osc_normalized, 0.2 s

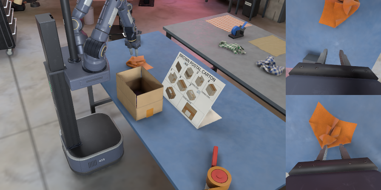R 418 -11 113, 15 4 -99, 43 -90 2, 40. L 473 209 178, 0 0 -100, -100 0 0, 40. Base. Camera -368 -1591 1083, 38 69 -61, 88 -47 1

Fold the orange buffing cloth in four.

[0.071, -0.057, 0.038, -0.022, 0.091, 0.193, 0.27, 0.059, -0.065, -0.049, 0.001, 0.004, 0.000, 0.25, 0.000, 0.000, 0.000]
